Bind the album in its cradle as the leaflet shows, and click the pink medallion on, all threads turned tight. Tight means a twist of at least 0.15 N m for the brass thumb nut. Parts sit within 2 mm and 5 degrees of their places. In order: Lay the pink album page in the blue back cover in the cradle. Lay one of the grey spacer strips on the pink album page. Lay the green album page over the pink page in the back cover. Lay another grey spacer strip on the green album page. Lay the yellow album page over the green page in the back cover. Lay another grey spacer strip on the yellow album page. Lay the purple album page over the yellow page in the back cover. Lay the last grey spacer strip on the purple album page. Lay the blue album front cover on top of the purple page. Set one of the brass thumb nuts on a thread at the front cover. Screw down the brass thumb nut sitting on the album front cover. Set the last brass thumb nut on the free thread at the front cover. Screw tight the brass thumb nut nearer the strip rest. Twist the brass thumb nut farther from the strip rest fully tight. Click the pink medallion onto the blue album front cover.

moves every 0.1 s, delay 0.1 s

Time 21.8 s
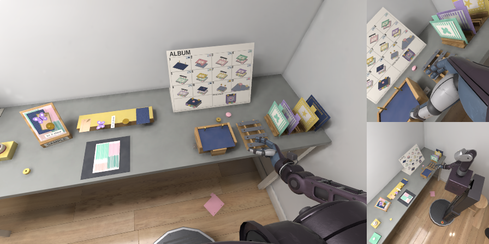C554 R570655334419531550558531575070t512498604i520581605m505581605r492533555l483533550e604588253

R499493487497477483500t500495500i500505500m500505500
R499493487497477483500t500495499i500505499m500505500
R498493486497477482500t500496499i500504499m500505500
R498493486497478482500
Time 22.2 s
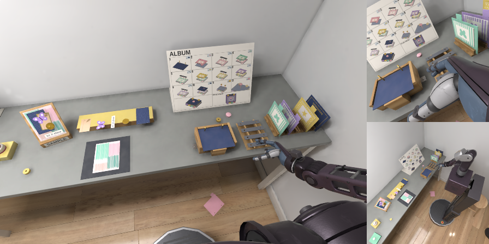C554 R570654328418553520537523590081t512492604i520587605m505587605r492533555l483533550e609574260

R497494486498478482500
R497493486498478481500
R496493485498479481500
R496493484499480480500
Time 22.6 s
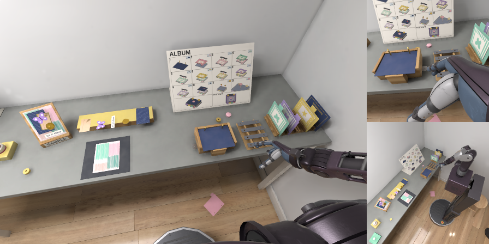C554 R570652321433574494513519597081t512490603i520589604m505589605r492533555l483533550e610563266

R496494484501481479500
R496494484502482479500
R495495486503486480500
R495496488505490482500
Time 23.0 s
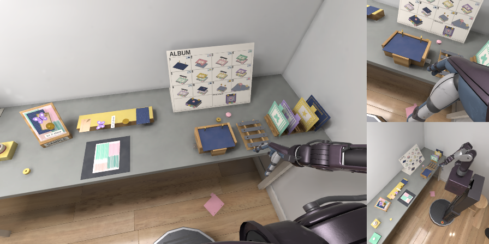C554 R570650315462590481493518598081t512490603i520589604m505589605r492533555l483533550e611554268

R495497489508492483500
R495497489512493482500
R495498490513495482500
R495499493511496486500
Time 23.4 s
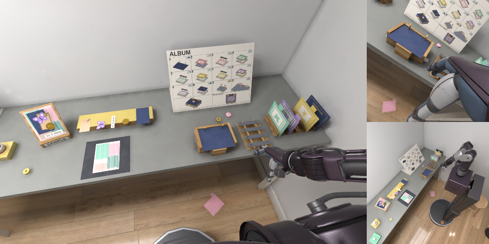C554 R569649311488599491486507599081t512490603i520589604m505589605r492533555l483533550e611551267

R496501496508497490500
R498501498
hold
hold
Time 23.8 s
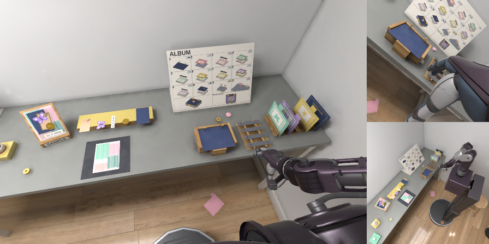C554 R569649309500600500483500599081t512490603i520589604m505589605r492533555l483533550e611554267

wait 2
Ri498500500m499490501
Ri495500500m499463490
Ri494500500m499450469
Ri495500500m500461461
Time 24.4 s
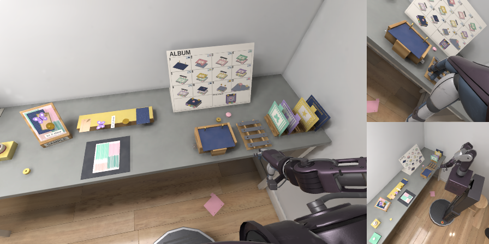C554 R569650309500600500483500599075t512490603i517589604m504566602r492533555l483533550e611554267

Ri497500500m501482469
Rm501496487
Rm501498494
Rm500499496
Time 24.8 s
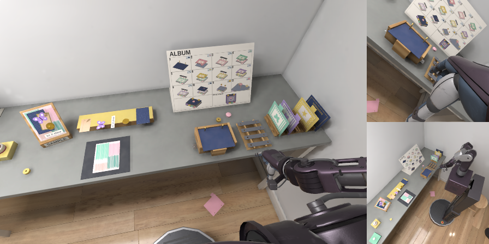C554 R569650309500600500483500599061t512490603i513589604m505537566r492533555l483533550e611554267

R499501500
R499503500
R499506500e500506500
R499509500e500509500
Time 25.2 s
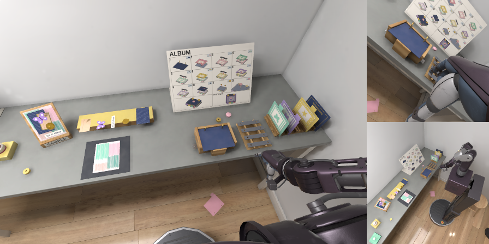C554 R569650309500600500483500599060t512490603i513588604m505536563r492533555l483533550e611554267

R498512500e500513500
R499515500e500515500
R499518500e500519500
R499522501e500522500
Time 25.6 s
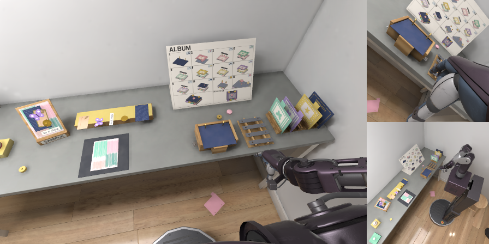C554 R569650309500600500483500599060t512490603i513588604m505536563r492533555l483533550e611553267

R498525501e500525500
R499524500e500524500
R499524500e500524500
R499523500e500523500
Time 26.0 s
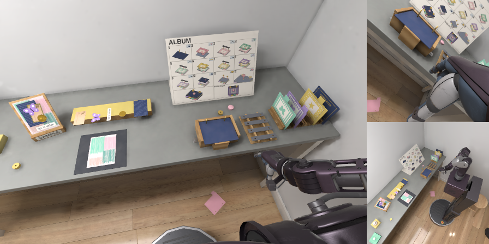C554 R569651309500600500483500599060t512490603i513588604m505536563r492533555l483533550e611554267

R499522500e500522500
R499520500e500521500
R499523500e500523500
R499521500e500522500
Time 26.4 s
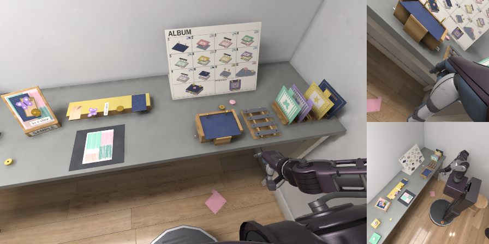C554 R569651310500600500483500599060t512490603i513588604m505536563r492533555l483533550e611556267

R499523500e500523500
R499524500e500524500
R499523500e500523500
R499521500e500521500
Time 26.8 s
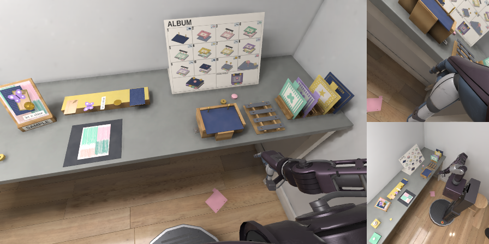C554 R569651309500600500483500599060t512490603i513588604m505536563r492533555l483533550e611555267

R499519500e500520500
R499520500e500521500
R499523500e500523500
R499523500e500523500
